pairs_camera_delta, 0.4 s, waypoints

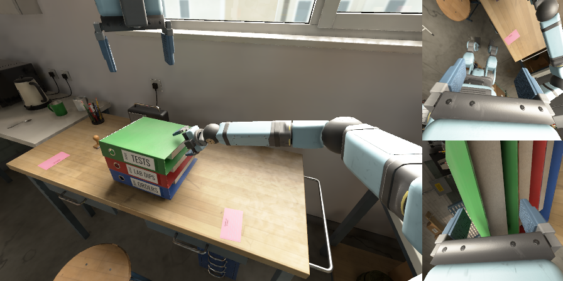R -120 10 803, -73 20 65, 48 83 28, 94. L -132 -153 349, 0 80 60, 90 -26 34, 94. Camera 695, 0 -80 -60

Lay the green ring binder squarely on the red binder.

R: position x=+72 y=-14 z=-59 rotation rx=-0.3 ry=+0.0 rz=-0.2 | L: position x=+1 y=+0 z=-1
